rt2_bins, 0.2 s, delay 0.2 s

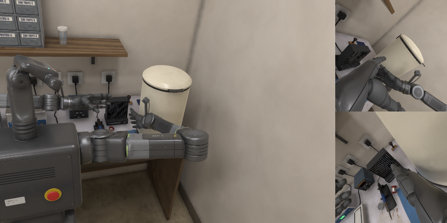R 401 -376 900, 41 84 -36, 75 -54 -39, 28, tips 55 104 75, 27 141 100, 4 153 102, -18 145 97, -40 123 85. L 362 -282 1018, -61 -79 -7, -79 61 9, 96, tips 15 12 123, 26 -138 104, 5 -153 102, -15 -131 110, -34 -117 93. Camera -642 -104 1683, 75 -38 -54, -35 -92 15

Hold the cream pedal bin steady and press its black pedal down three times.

0 134 125 131 135 131 125 178 128 128 128 128 128 128 128 128 128 128 128 128 128 128 128 129 128 128 128 128 128 0 128 128 128 128 128 128 128 128 128 128 128 128 128 128 128
